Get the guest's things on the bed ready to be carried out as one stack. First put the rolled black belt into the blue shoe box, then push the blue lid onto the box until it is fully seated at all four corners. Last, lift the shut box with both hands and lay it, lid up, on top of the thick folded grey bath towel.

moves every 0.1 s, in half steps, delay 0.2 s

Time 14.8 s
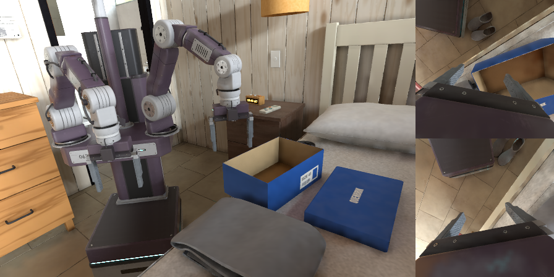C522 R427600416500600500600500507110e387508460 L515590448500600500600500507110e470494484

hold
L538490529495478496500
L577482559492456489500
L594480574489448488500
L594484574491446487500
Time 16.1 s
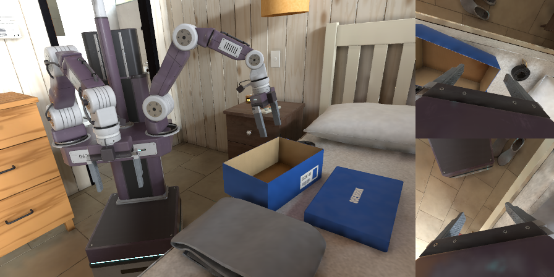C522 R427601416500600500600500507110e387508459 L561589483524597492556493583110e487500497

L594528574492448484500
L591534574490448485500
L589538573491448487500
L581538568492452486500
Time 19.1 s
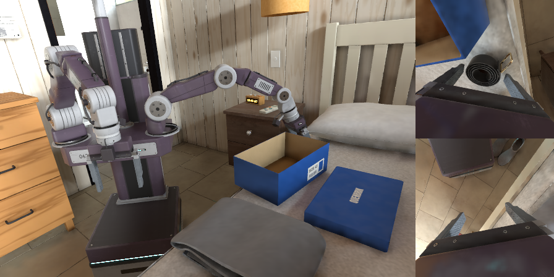C522 R427601416500600500600500507110e387508459 L602623510542591499483508598110e515537507

L498498501500500500460
L498496501500500500472
hold
hold
hold
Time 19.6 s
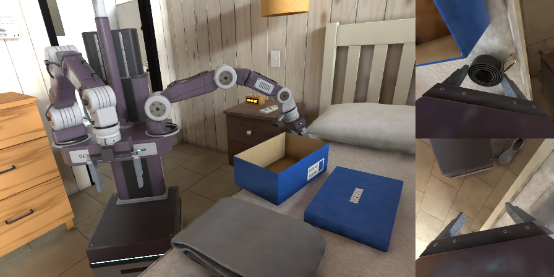C522 R427601416500600500600500507110e387508459 L602623510541591500482508598088e515537507

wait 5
L496470500
L494438501
L489404501
L487386500
L484376500500502500500
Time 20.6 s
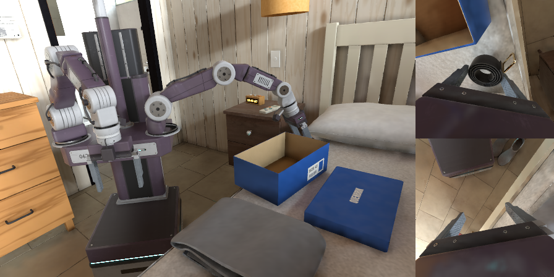C522 R427601416500600500600500507110e387508459 L602612511542591500482508598088e512530507

L480380492500504500500
L467410468500516500500
L453444437500530500500
L439474412500544500500
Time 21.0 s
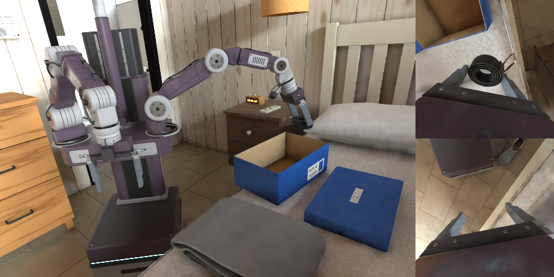C522 R427601416500600500600500507110e387508459 L597589508542591498487508599088e505518506

L428492395499552503500
L424498391499554503500
L424500391498554501500
L424498391498556501500
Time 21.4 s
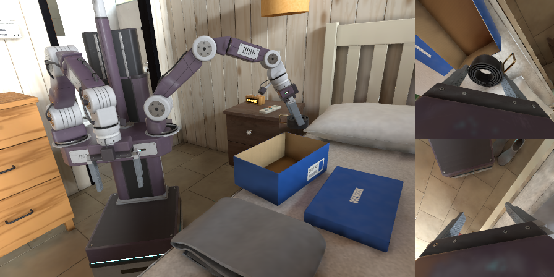C522 R427601416500600500600500507110e387508459 L583587488539591484521508597088e496507501

L424500391499556503500
L426504396498552501500
L432514407498548501500
L453542437498532501500
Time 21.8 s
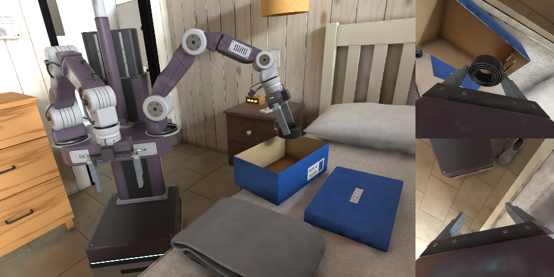C522 R427601416500600500600500507110e387508459 L568587465530591471557508582088e489502495

L477570469498516501500
L490592490498506501500
L496598497
L498596501
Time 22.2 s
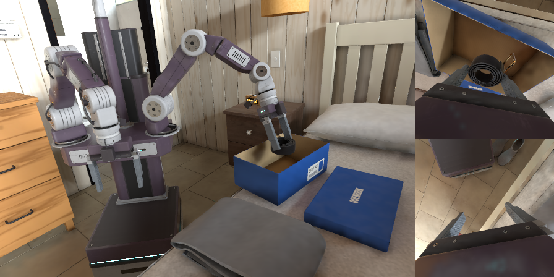C522 R427601416500600500600500507110e387508459 L562601457524591466569509572088e492505492

L499588503
L497568504
L496544502
L498520501
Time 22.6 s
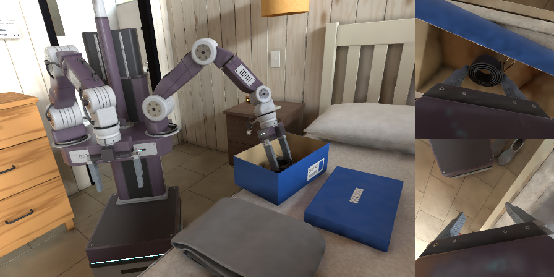C522 R427601416500600500600500507110e387508459 L562619457524591466569509572088e500513490

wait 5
L498498501
hold
hold
hold
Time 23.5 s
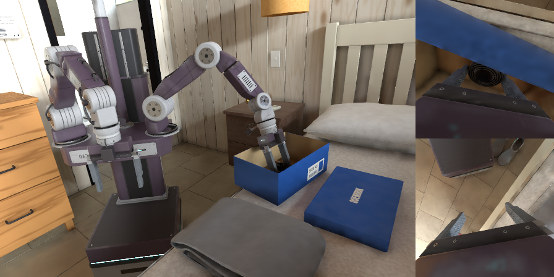C522 R427601416500600500600500507110e387508459 L562622457524591466569509572088e501515490

L498498501500500500518
hold
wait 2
L500480500
L500450500
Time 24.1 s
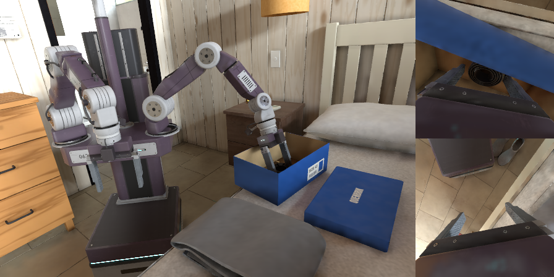C522 R427601416500600500600500507110e387508459 L562622457524591466569509572106e501515490

L498416501
L496388505
L496372505
L496368505
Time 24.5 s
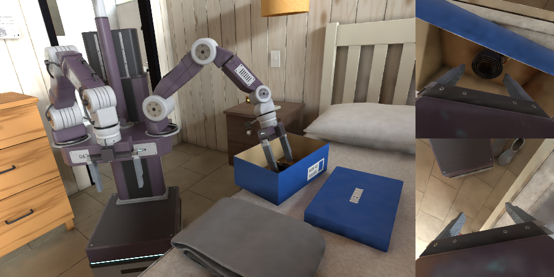C522 R427601416500600500600500507110e387508459 L562610457524591466569509572106e494507492

L497396504
L499448503
hold
L500498500
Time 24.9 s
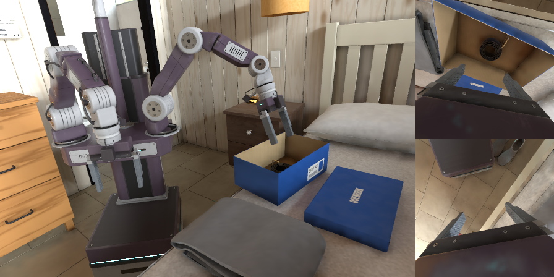C522 R427601416500600500600500507110e387508459 L561586457525591466569508572106e487501494

hold
L496498505499496503460
L487502518502472521460
L479508534506444540460
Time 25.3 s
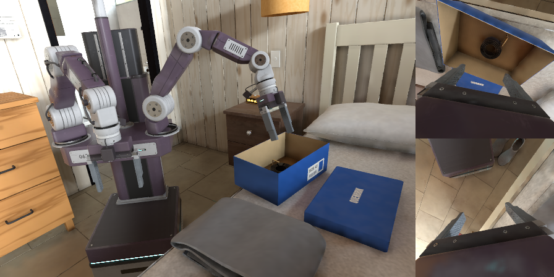C522 R427601416500600500600500507110e387508459 L561586458524591466569509572106e487501494

L475510543508432548474
L473508544509428550500
L473508542509428550500
L472508540507428551500
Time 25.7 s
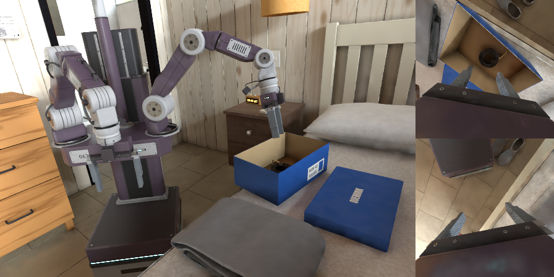C522 R427601416500600500600500507110e387508459 L557588464509597476532520593066e492505493

L472508540507430551500
L472506537507430551500
L471504536507430551500
L474504532507434546500
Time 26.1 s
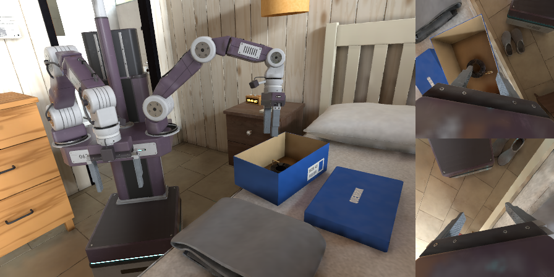C522 R427601416500600500600500507110e387508459 L552590473484597480473515595050e502514496

L484502520504458529500
hold
L496498502
hold
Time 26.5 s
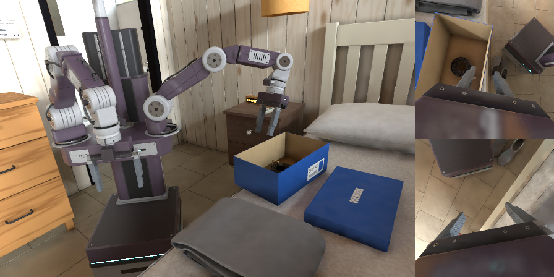C522 R427601416500600500600500507110e387508459 L548590478467591474437500578050e507520499

L498500501500500500500
L494512497
L489532492
L485548490
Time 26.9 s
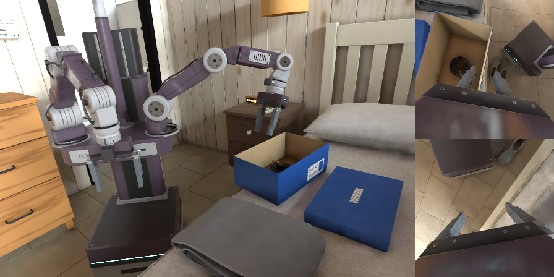C522 R427601416500600500600500507110e387508459 L548591478467591474437500578050e507520499

L484554488
L484554488
L484552488
L489540492
